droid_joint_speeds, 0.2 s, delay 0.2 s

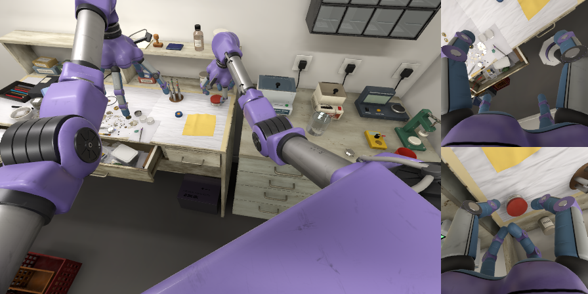R joints 51 12 56 41 -107 37, 819 -408 103, 33 -7 -94, 92 -18 34, 30, tips 0 -55 185, 59 0 179, 0 -6 152, -34 0 178. L joints 78 -23 32 52 -144 143, 737 -32 272, 0 0 -100, -43 -90 0, 195, tips 0 110 179, 110 0 179, 0 -110 179, -110 0 179. Camera 87 -35 674, 56 -29 -78, -46 -89 0

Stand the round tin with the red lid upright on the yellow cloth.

[0.00, 0.00, 0.00, 0.00, 0.00, 0.00, 1.00, 0.000, 0.088, -0.060, 0.000, 0.000, 0.000, 0.000, 0.070, 0.036, -0.043, 0.000, 0.000, 0.00, 0.00, 0.00, 0.00, 0.00, 0.00, 0.00, 0.000, 0.000, 0.000, 0.000, 0.000, 0.000, 0.000, 0.000, 0.000, 0.000, 0.000, 0.000]
